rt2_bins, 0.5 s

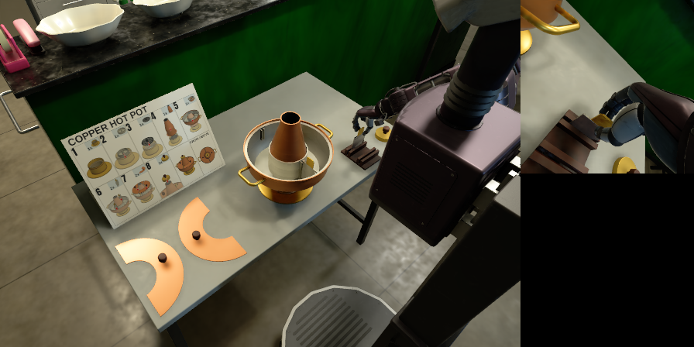R 409 -358 861, 0 0 -100, 100 -2 0, 17, tips 13 25 104, 20 54 105, 5 54 105, -8 33 55, -17 33 50. Base. Camera -87 514 1694, 51 -43 -75, -64 -77 0

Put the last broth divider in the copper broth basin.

0 128 128 128 128 128 128 255 128 134 128 128 121 128 128 122 128 128 128 128 128 128 128 128 128 128
